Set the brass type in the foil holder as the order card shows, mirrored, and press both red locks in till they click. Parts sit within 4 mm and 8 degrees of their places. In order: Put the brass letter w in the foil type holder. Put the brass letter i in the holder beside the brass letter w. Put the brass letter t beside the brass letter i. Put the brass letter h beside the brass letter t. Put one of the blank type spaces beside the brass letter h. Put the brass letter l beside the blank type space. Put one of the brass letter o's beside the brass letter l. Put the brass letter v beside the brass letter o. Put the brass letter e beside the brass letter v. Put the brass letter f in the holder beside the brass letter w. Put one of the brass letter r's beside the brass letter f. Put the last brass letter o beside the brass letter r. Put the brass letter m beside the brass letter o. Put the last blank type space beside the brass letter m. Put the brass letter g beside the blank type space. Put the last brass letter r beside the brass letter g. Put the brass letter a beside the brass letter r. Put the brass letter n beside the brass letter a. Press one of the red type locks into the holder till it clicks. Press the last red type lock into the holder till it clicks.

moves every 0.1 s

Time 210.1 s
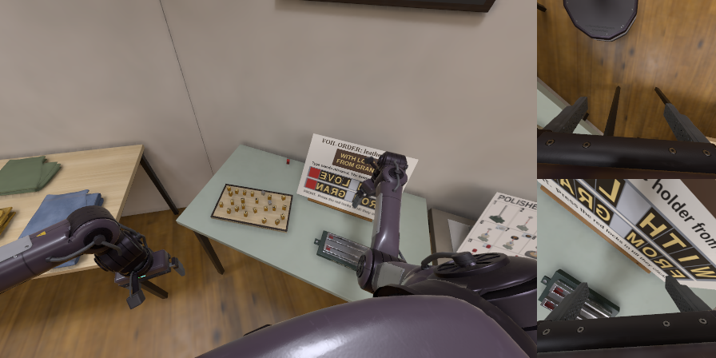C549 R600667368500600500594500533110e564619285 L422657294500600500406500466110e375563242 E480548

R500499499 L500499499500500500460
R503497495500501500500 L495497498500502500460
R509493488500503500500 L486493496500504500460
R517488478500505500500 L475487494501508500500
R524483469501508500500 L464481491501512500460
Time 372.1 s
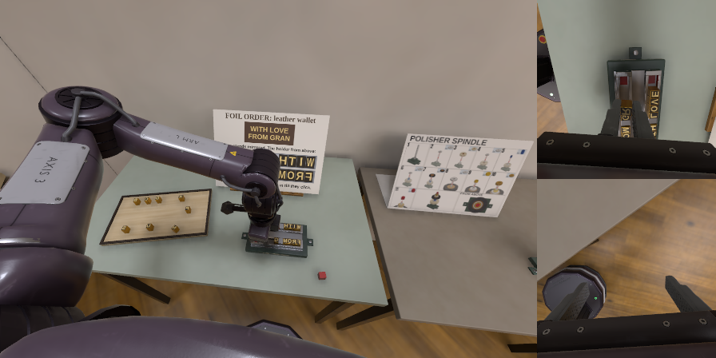C549 R664644241500600500582500443110e580621229 L497642320501599511518489598016e429544321 E511549

L510504498503492498500
hold
hold
hold
hold
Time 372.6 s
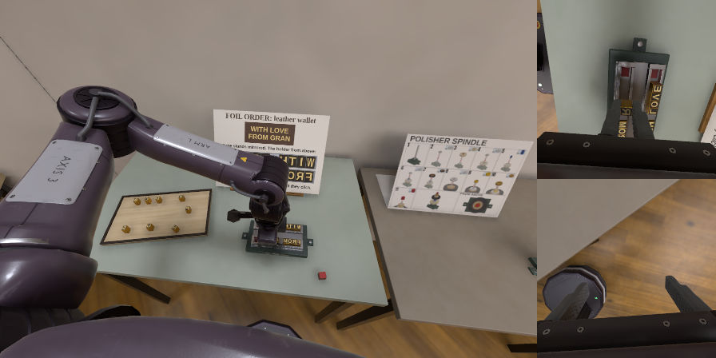C549 R664644241500600500582500443110e580622229 L500643320502599513511487598016e433545322 E511549

hold
L498500500
hold
hold
L498499499
hold
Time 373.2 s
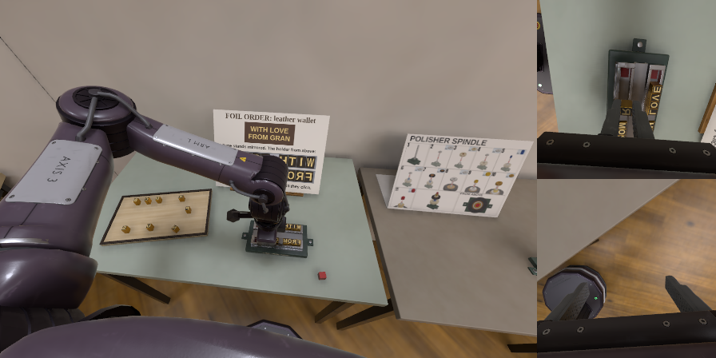C549 R664644241500600500582500443110e580621229 L500643320502599513511487598016e432545322 E511549

L499499499501500500500
L499503499
L499509499
L500512499
L500509499
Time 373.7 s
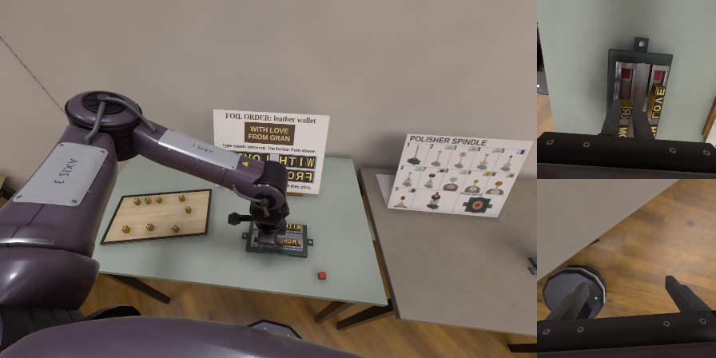C549 R664644241500600500582500443110e580621229 L500647320502599514511486598016e433547322 E511549

L499505498
L499502496
L499502496498500500500
L500503499494500501500
L500505500491500501500
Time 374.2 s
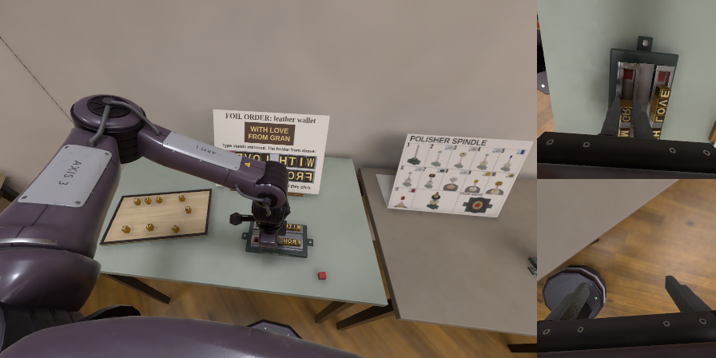C549 R664644241500600500582500443110e580621229 L501649320500600508511492599016e434548322 E511549

L500505500491500501500
L500504500493500500500
hold
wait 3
L499500500500500500510
L499500500500500500508
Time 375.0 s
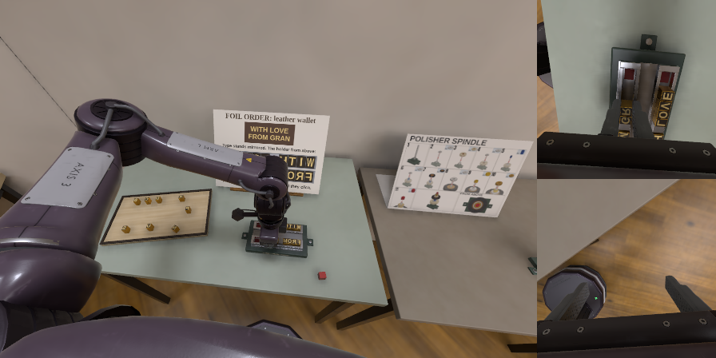C549 R664644241500600500582500443110e580621229 L501651320500600500511500599016e434550323 E511549

hold
hold
hold
hold
L499493499
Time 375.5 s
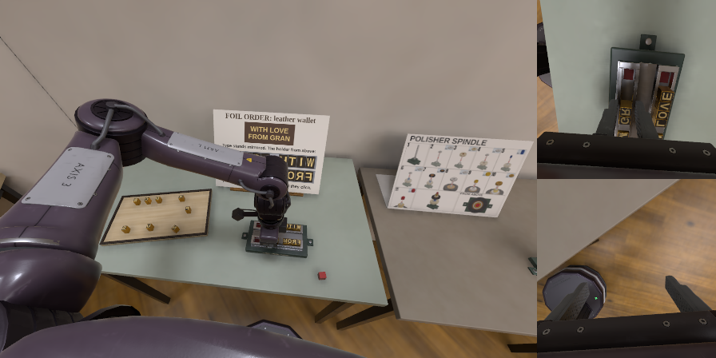C549 R664644241500600500582500443110e580621229 L501651320500600500511500599024e434550322 E511549

L499483499
L494480501500502500500e494484499
L487484505500505500500e489486497
Re501501501 L476490511500510500500e479490495
L465494517500516500500
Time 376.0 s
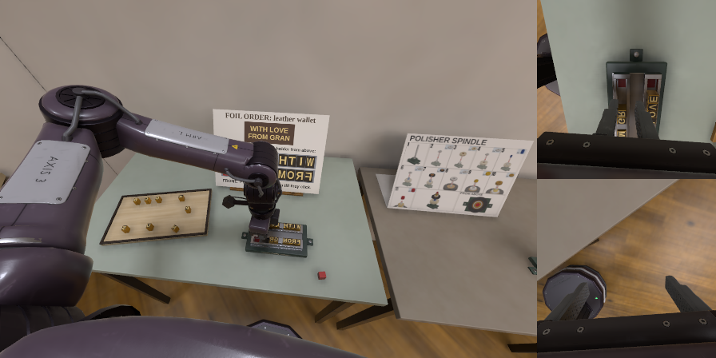C549 R664644241500600500582500443110e580622229 L493643324500600500523500597024e428545321 E511549

L456496523500520500500
L449499525500522500500
L447499527500523500500e463492483
L447500527500524500500e469492483
L447499528501525500500
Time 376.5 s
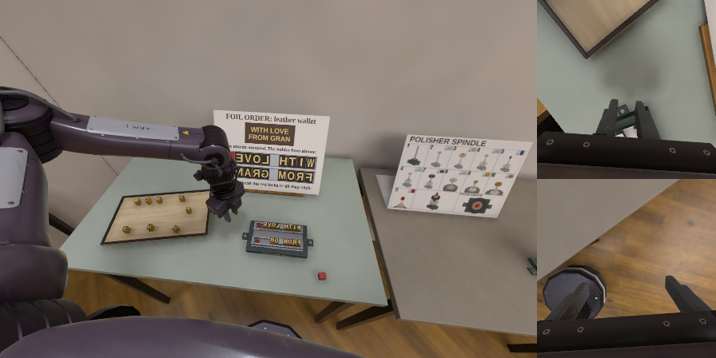C549 R664644241500600500582500443110e581622229 L467643339501600500562500579024e408541313 E511549

L447499527501525500500
L446500527500525501500
L446500527500525501500e483504487
L447499528500524500500e486505489
L447500527500525500500e487508490
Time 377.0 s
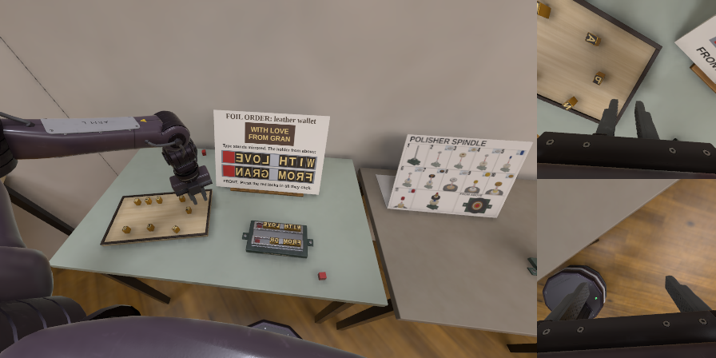C549 R664644241500600500582500443110e581622229 L437643355500600500590500543024e395541304 E511549

L449501526501524500500
L453504523500521501500
L462507519501518501500e501508502
L474513513501513500500e503512504
L484512507500507500500
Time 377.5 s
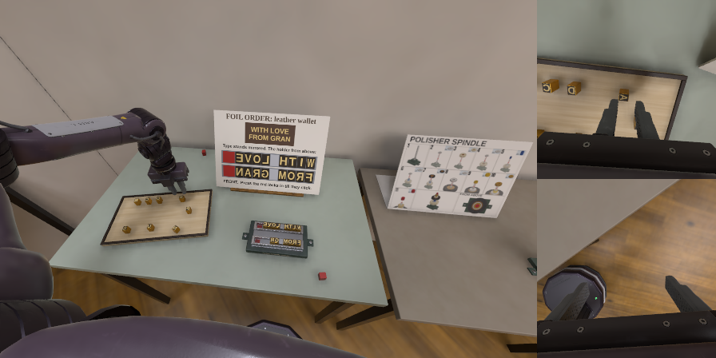C549 R664644241500600500582500443110e581621229 L417647365500600500599500511024e393545302 E511549

L494505503
L499500500501501500500
hold
hold
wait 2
L501499499
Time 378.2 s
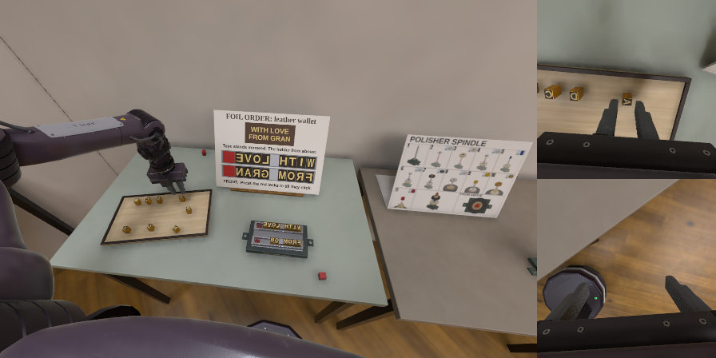C549 R664644241500600500582500443110e581622229 L416648366500600500600500509024e394546303 E511549

hold
L501499499
hold
hold
L500509498
L500517498
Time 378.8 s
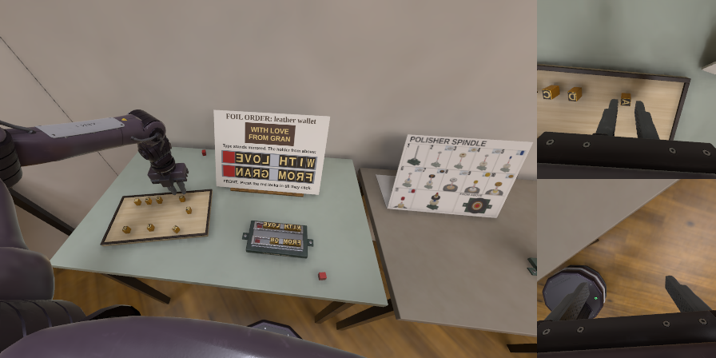C549 R664644241500600500582500443110e581622229 L417650366500600500600500510024e394547303 E511549

L499518499
L499514500500500501500
L500508499
hold
hold
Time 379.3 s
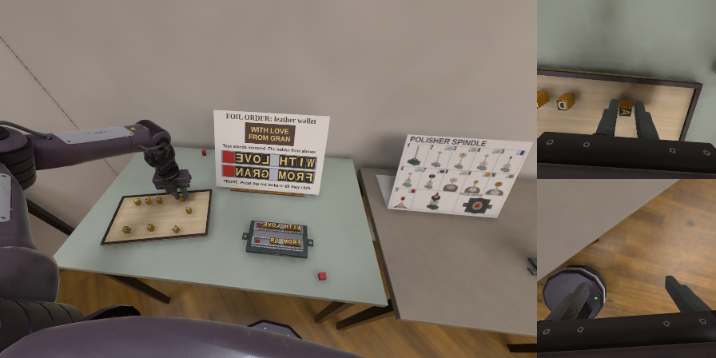C549 R664644241500600500582500443110e581621229 L417656366499600500600501509024e396549305 E511549

L499499498500500500476
hold
hold
hold
hold
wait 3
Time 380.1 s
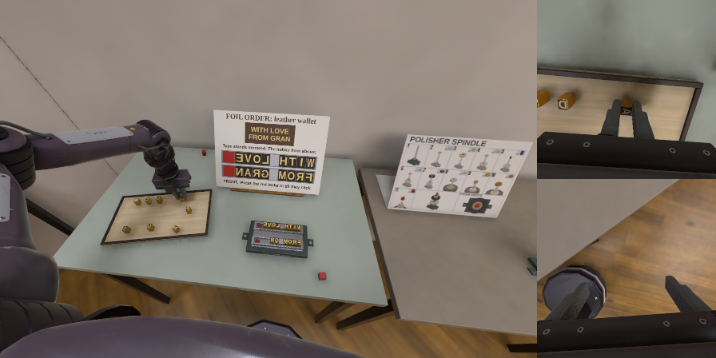C549 R664644241500600500582500443110e581622229 L417656366499600500600501509016e396549305 E511549

L500493499
L500485499
L500478499
L501474498
L507475495500496500500
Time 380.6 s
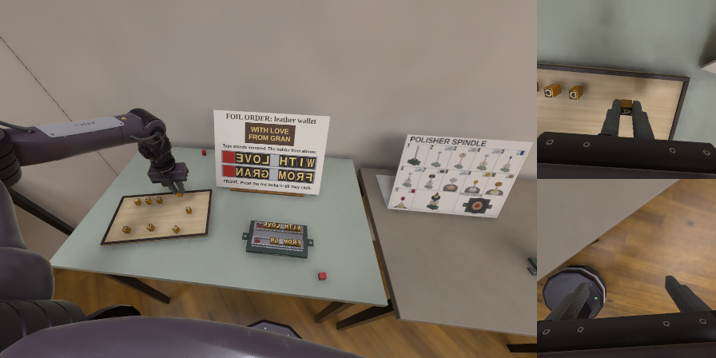C549 R664644241500600500582500443110e581622229 L417646365499600500599501510016e394546303 E511549

L516480490500492500500
L526486483500487500500
L536490478500482500500
L544495474500479500500e503498503
L549498471500477499500e509498508
